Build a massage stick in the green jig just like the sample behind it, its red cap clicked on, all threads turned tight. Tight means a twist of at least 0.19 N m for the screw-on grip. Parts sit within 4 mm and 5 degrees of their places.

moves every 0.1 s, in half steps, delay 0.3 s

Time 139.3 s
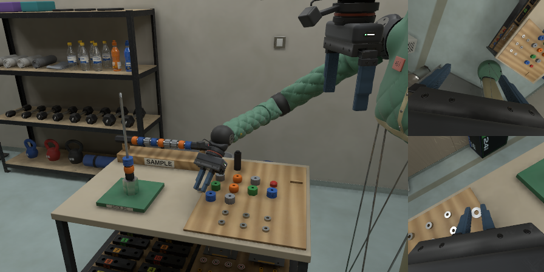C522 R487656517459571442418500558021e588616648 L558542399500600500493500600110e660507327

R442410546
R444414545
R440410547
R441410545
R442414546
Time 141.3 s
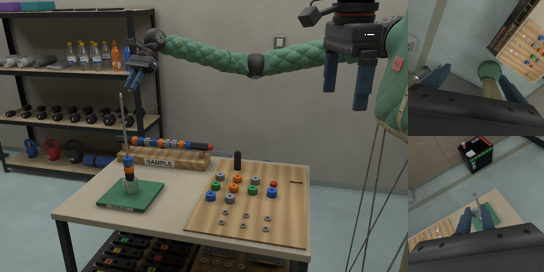C522 R427572553459571443418500558021e556569643 L557542399500600500493500600110e660507327

hold
hold
R494498492
R488498482
R484498472
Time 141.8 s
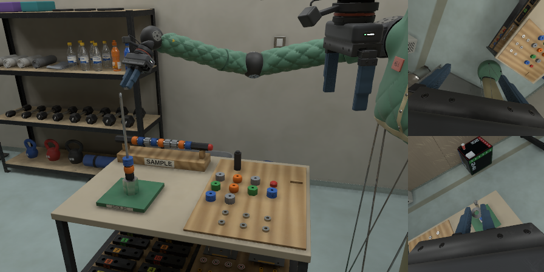C522 R425571550459571443419500558021e555568640 L558542399500600500493500600110e660507327

R482500473
R487504480
R494510494
R501512502
R504512502
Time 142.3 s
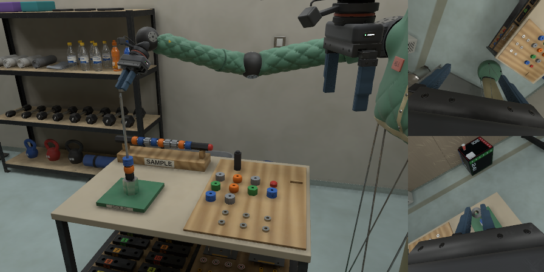C522 R421571545459571443419500558021e551567634 L557543399500600500493500600110e660507327

hold
R503500501
hold
hold
R502508503
